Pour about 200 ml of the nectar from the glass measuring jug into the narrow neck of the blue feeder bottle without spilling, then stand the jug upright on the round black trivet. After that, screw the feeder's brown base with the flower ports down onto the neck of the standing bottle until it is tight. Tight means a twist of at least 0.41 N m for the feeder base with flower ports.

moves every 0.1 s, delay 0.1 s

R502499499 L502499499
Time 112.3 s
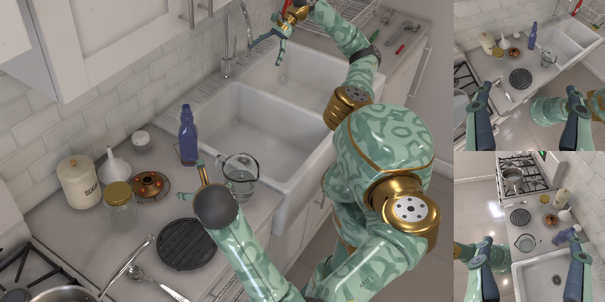C544 R524660506440565453434494575083t500451596i500549597e597674522 L489663391486564575597493524083t500550596i500451597e533678332

R502502499e503497499 L502502499
R501509499e510496496 L501509499e499510501
R501516499e512500495 L501517499e499518500
R502522499e511506495 L502523499e500523500
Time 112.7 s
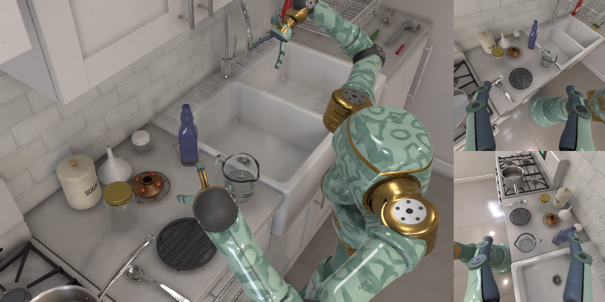C544 R524665506440565453434494575083t500450596i500549597e601674520 L489668391486564575597493524083t500550596i500451597e533683332

R501522499e508509495 L502522498e500522499
R501522499e506511496 L501521499e500521499
R502520499e504513497 L501520499e499521500
R502517499e503512497 L502518499e499520500
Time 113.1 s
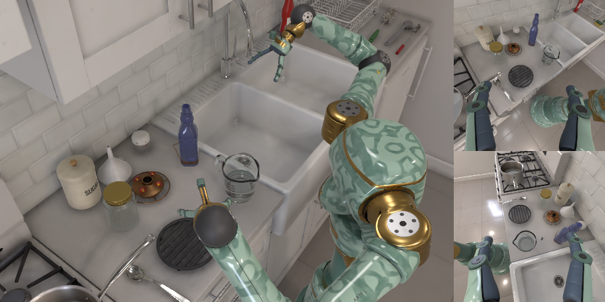C544 R524674506440565453434494575083t500450596i500549597e603677519 L489677391486564575597493524083t500550596i500451597e534690332

R502513499e501511498 L502513499e497517501
Re500506499 L502505499
hold
hold
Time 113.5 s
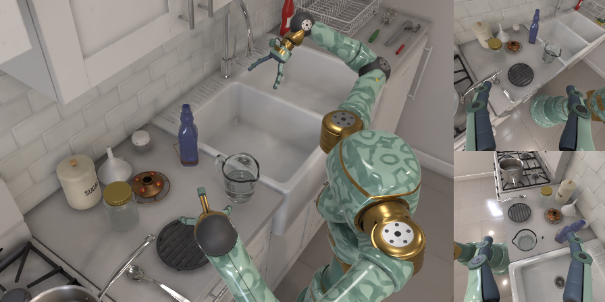C544 R524678506440565453434494575083t500450596i500549597e604682518 L489681391486564575597493524083t500550596i500451597e533697332

hold
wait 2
R500500499501500501500
R496500499503499502500
R491501499505498503500e495494502
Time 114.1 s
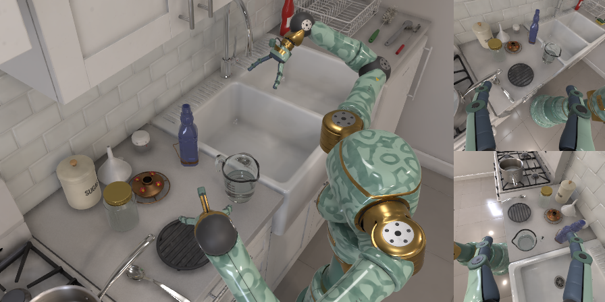C544 R524678506440565453434492575083t500450596i500549597e604682518 L489681391486564575597493524083t500550596i500451597e533697332

R486502499508497504500e492490503
R481502498512495506500e490489504
R476503497514494509500e486489505
R472505495516492510500e483490506
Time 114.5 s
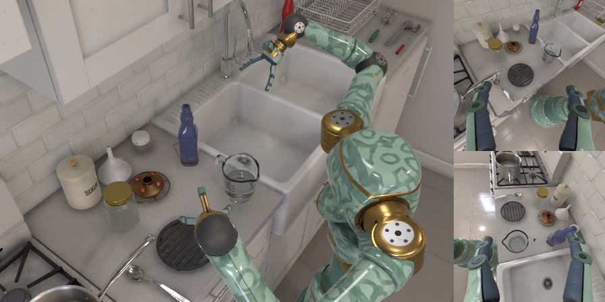C544 R516680505437567459431477568083t500450596i500549597e599677520 L489681391486564575597493524083t500550596i500451597e533697332

R468507493519489512500e480487506
R465509491522487514500e476488506
R463512487523484515500e473489506
R461515482524481517500e470490506
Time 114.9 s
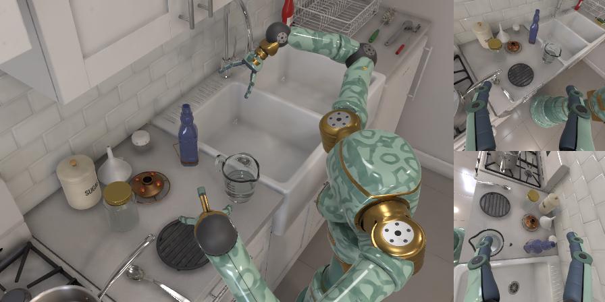C544 R503683503432565467428450548083t500450596i500549597e592673522 L489681391486564575597493524083t500550596i500451597e533697332

R461517477525479520500e467493505
R463520472525477522500e466498505
R466522467524475524500e465502504
R472521465523475526500e467505503
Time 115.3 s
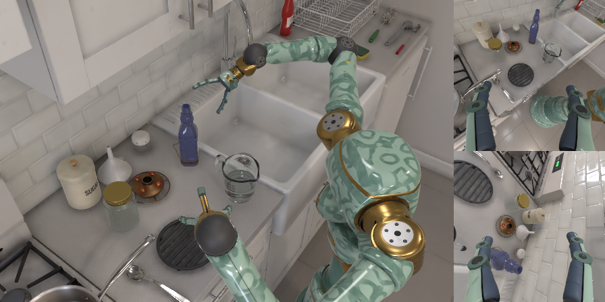C544 R485691494425557467440420501083t500450596i500549597e578670524 L489681391486564575597493524083t500550596i500451597e533697332

R478519465520477528500e470507502
R486515466517478530500e473507500
R495511467513478531500e478507498
R505508466510476530500e482504499
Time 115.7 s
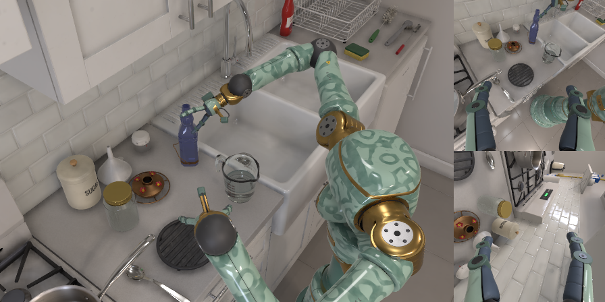C544 R474699478419536453484410459083t500450596i500549597e565672525 L489681391486564575597493524083t500550596i500451597e533697332

R517508463507473527500
R530510460504468523500
R543514461502462518500
R556519464501458513500
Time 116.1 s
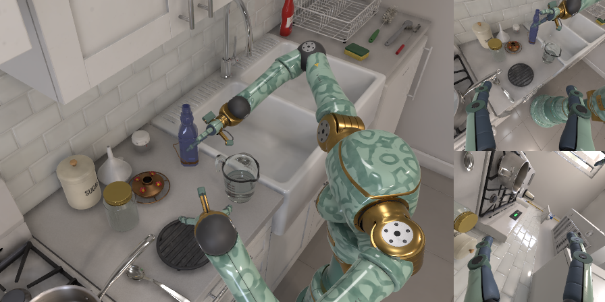C544 R480703462435511425539420455083t500450596i500549597e558674524 L489681391486564575597493524083t500550596i500451597e533697332

R565521471501455509500
R568520480502454505500
R564519491505456502500
R555518500509459501500e491509499
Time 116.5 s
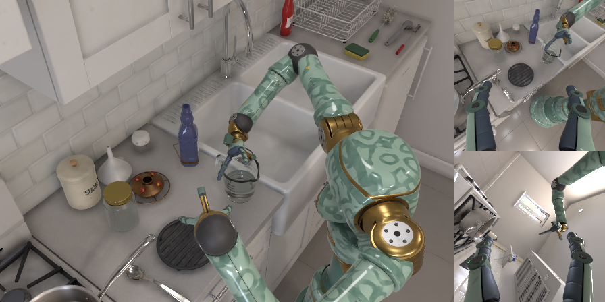C544 R511713448503507400569428497083t500450596i500549597e552676523 L489681391486564575597493524083t500550596i500451597e533697332

R544518508514463501500e495513501
R531519515520469503500e497513501
R518519520525476506500e499511501
R506519523528484508500e500510501
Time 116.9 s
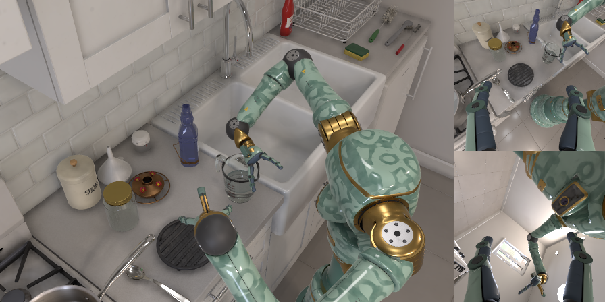C544 R528722453551530419567427515083t500450596i500549597e551681523 L489681391486564575597493524083t500550596i500451597e533697332

R497519526530490509500e501509502
R490517528531496510500e500507501
R485514530531501512500e502505501
R482510531530504513500e502503502
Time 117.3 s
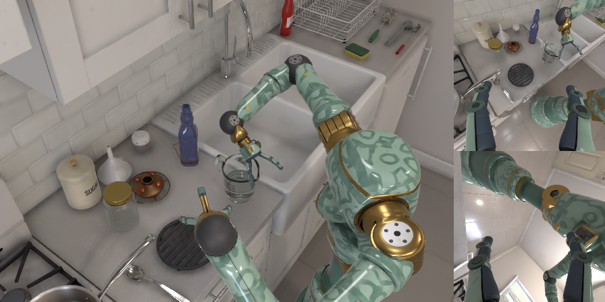C544 R525731466552568449576435492083t500450596i500549597e552686524 L489681391486564575597493524083t500550596i500451597e533697332

R480506530528507512500e502503502
R480503529526510512500e502502501
R481500529524512512500
R483497527521513512500
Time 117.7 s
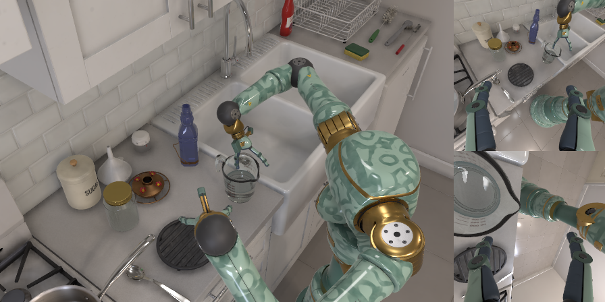C544 R515734480533592478582461459083t500450596i500549597e554688525 L489681391486564575597493524083t500550596i500451597e533697332

R485495524517512511500
R488495521514511509500e501499500
R491495518512510508500e500497500
R494495514510508507500e500498501
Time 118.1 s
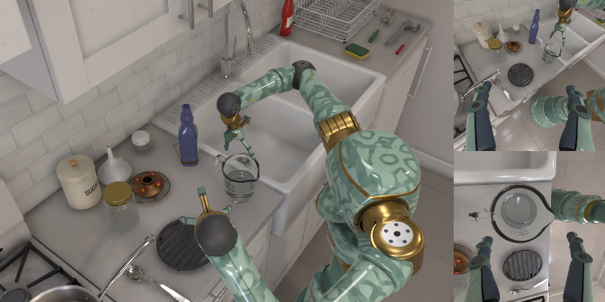C544 R508733490516599497577486437083t500450596i500549597e555690525 L489681391486564575597493524083t500550596i500451597e533697332

R496495509507506505500e499499500
R498497505e498498500
R500498502501501501500e498497500
Re498497500
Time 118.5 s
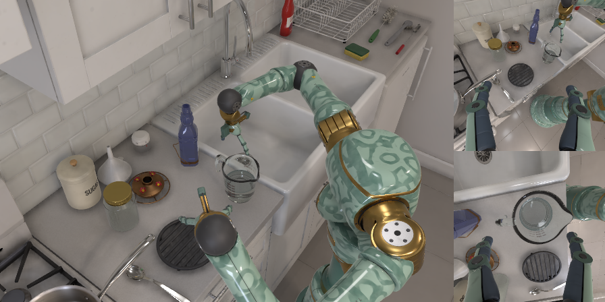C544 R506731494510599505572496431083t500450596i500549597e556690525 L489682391486564575597493524083t500550596i500451597e533697332

hold
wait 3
R502499499
R503498499
R503498499
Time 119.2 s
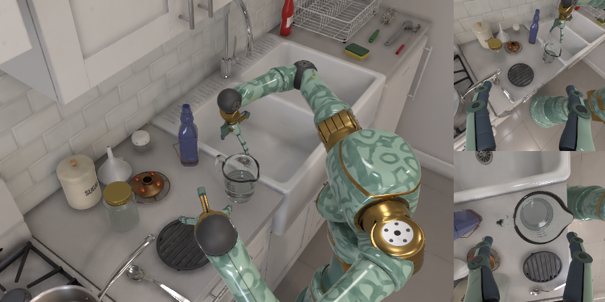C544 R506731494510599505572496431083t500450596i500549597e556690525 L489681391486564575597493524083t500550596i500451597e533697332

hold
hold
R499504502t500502500i500497500
R495510505t500505500i500495500
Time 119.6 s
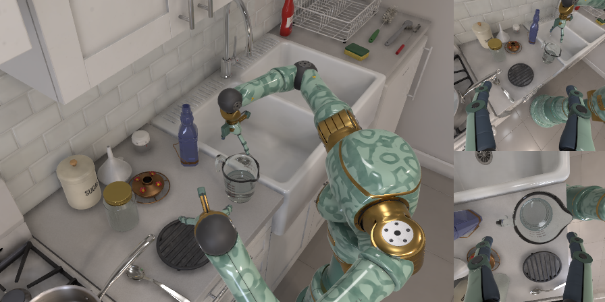C544 R506731495510599505572496431083t500451596i500549597e556691525 L489681391486564575597493524083t500550596i500451597e533697332

R490516508t500505500
R487521510
R487523511t500511502i500483502
R487523510t500501500i500499500
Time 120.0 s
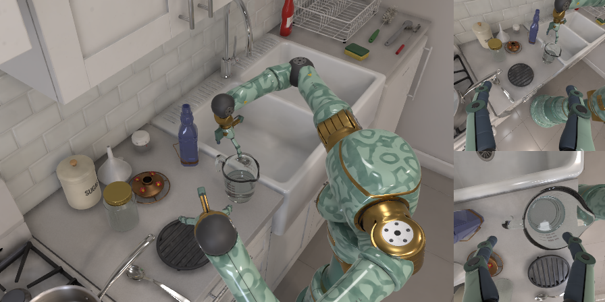C544 R501740499510599505572496431076t500456597i500543597e553687524 L489681391486564575597493524083t500550596i500451597e533697332

R490523508t500509501i500484501
R494522506t500496499i500506499
R498521504t500496499
R501520503i500509498
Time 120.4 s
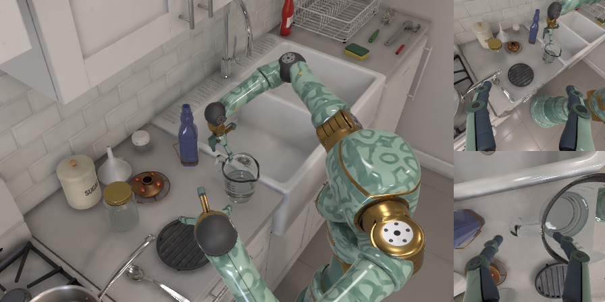C544 R496750502510599505572496431064t500461598i500536598e547681522 L489681391486564575597493524083t500550596i500451597e533697332

R502519501
R503518500i500502499
R503515500
R503512500e489496494
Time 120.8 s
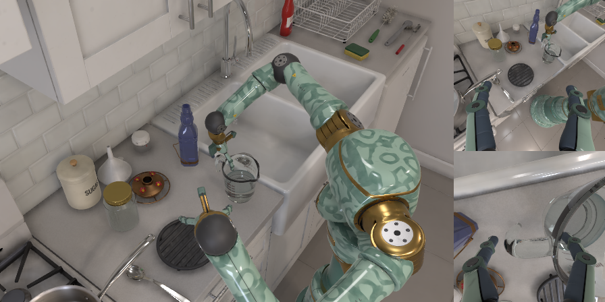C544 R497760503510599505572496431074t500457597i500542597e541681520 L489681391486564575597493524083t500550596i500451597e533697332

R503509500e489496494
R503506500e491498495
R502503500
hold
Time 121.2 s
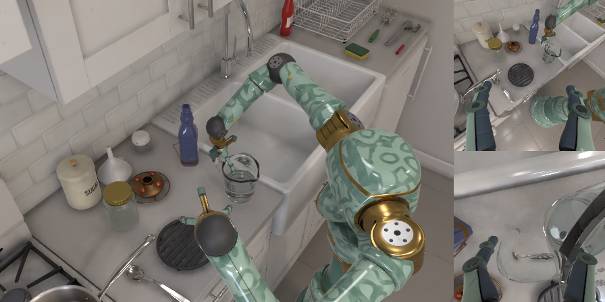C544 R497763503510599505572496431075t500457597i500543597e539680518 L489681391486564575597493524083t500550596i500451597e533697332

hold
R501500500501499500500t500505500
Rt500506500
hold
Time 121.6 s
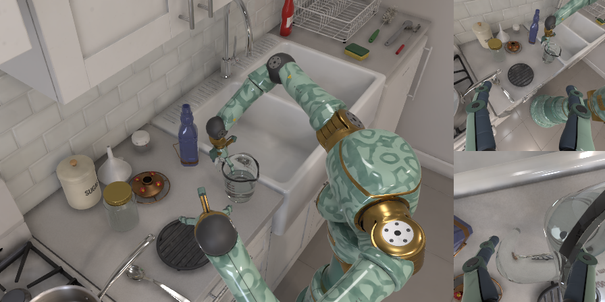C544 R497763503510599505573497432071t500461597i500543596e538680518 L489681391486564575597493524083t500550596i500451597e533697332

hold
Rt500501500
Rt500501500
Rt500505501i500486502
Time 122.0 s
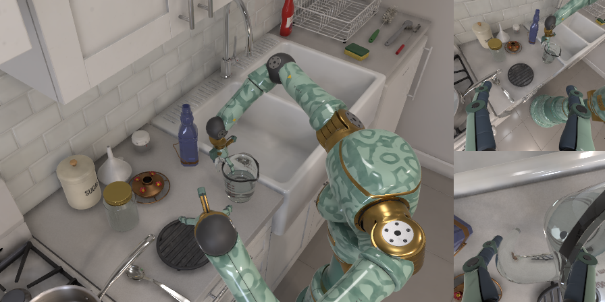C544 R497763503510599505573497432069t500463597i500543596e538680518 L489681391486564575597493524083t500550596i500451597e533697332

hold
Rt500506500
Rt500508500
Rt500510500i500495500
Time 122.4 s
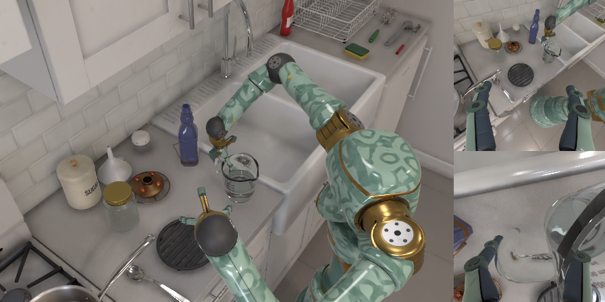C544 R497763503510599506573497432057t500464597i500532598e538680518 L489681391486564575597493524083t500550596i500451597e533697332

Rt500511500i500494500
Rt500513500i500493500
Rt500514500i500492500
Rt500515499i500491500
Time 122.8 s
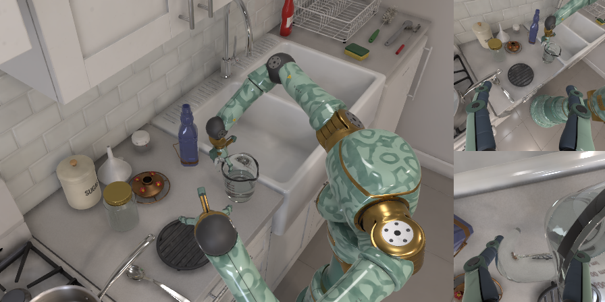C544 R497763503509599506573497432054t500465597i500530598e538680518 L489681391486564575597493524083t500550596i500451597e533697332

Rt500517499i500490500
Rt500518499i500489500
Rt500520498i500487499
Rt500521498i500485499
Rt500522497i500484498
Rt500523497i500482498
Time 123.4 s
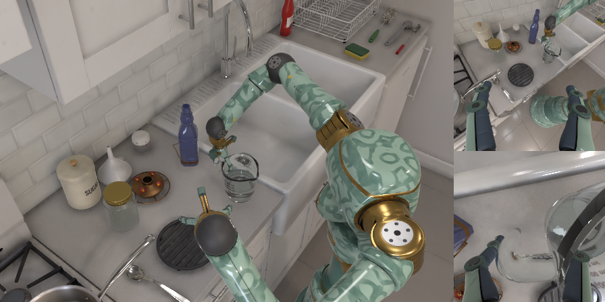C544 R497763503509599506573497432052t500465597i500529597e538680518 L489681391486564575597493524083t500550596i500451597e533697332

Rt500525496i500480497
Rt500526496i500478497
Rt500527496i500477496
Rt500528495i500475495
Rt500529494i500473494
Rt500530493i500472493
Rt500531493i500470492
Rt500532492i500469491
Rt500533492i500467490
Rt500534491i500466489
Rt500535490i500464488
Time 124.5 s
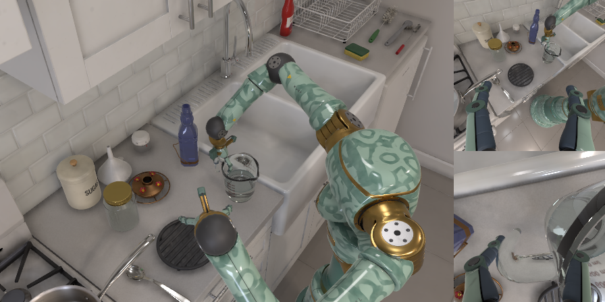C544 R497763503509599506573497431051t500466597i500528597e538680518 L489681391486564575597493524083t500550596i500451597e533697332

Rt500536489i500463486
Rt500537488i500462485
Rt500538488i500461484
Rt500538487i500459483
Rt500539486i500458481
Rt500540485i500457480
Rt500541485i500456479
Rt500542483i500455477
Ri500455476
Rt500543482i500454475
hold
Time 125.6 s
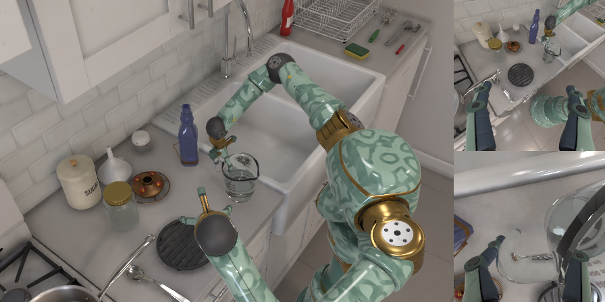C544 R497763503509599506573497431050t500466597i500527597e538680518 L489681391486564575597493524083t500550596i500451597e533697332

hold
R503497499
R503492499
R502484500
R501476499
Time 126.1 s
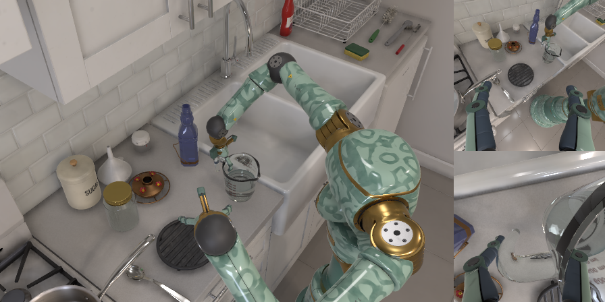C544 R497762503509599506573498431049t500465596i500525597e539679518 L489682391486564575597493524083t500550596i500451597e533697332

R502473498
R502476499t500523484i500466461
R501481500t500525481i500470467
R501485499
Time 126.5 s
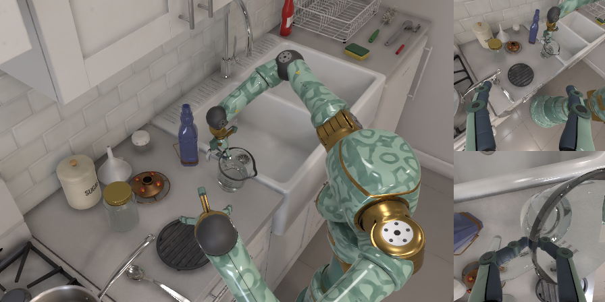C544 R497752503510599506573497431000t500496590i500504592e545679521 L489681391486564575597493524083t500550596i500451597e533697332

R501490499i500468464
Rt500522481i500467460
Ri500466459
hold
